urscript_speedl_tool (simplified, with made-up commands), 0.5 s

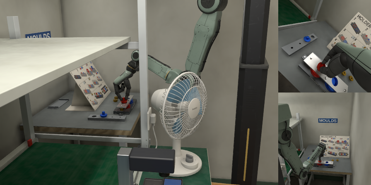R -109 491 1620, 10 99 -4, -99 10 -3, 3, tips 20 40 148, 22 70 150, 8 54 75, -13 51 67. Base. Camera 1371, -1 27 96, 100 3 0

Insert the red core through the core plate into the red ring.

speedl(in_tool([0.000, 0.006, 0.009, -0.03, 0.00, -0.01]), a=5)
rq_move(255)
set_thumb([0.000, 0.000, 0.000])
set_index([0.000, 0.000, 0.000])
set_middle([0.000, 0.000, 0.000])
set_ring([0.000, 0.000, 0.000])
set_base([0.000, 0.000, 0.000])
